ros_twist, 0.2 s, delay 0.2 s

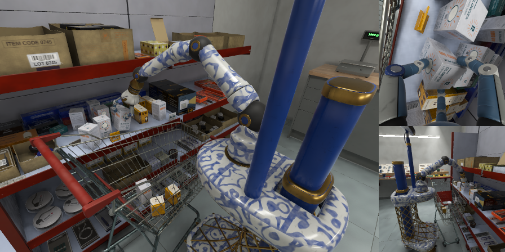R 712 170 921, 41 24 -88, 91 -14 38, 66, tips 0 -37 145, 38 20 146, -38 20 146. Base. Camera -211 607 1413, 60 -62 -50, -70 -71 5

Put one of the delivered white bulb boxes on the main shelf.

twist: {linear: {x: 0.025, y: 0.023, z: -0.029}, angular: {x: 0.01, y: 0.02, z: -0.01}}
gripper: {position: 0.051}
thumb: {thumb_x: 0.000, thumb_y: -0.009, thumb_z: 0.003}
index: {index_x: 0.025, index_y: 0.002, index_z: 0.005}
middle: {middle_x: -0.025, middle_y: 0.003, middle_z: 0.006}
cmd_vel: {linear: {x: 0.000, y: 0.000}, angular: {z: 0.00}}
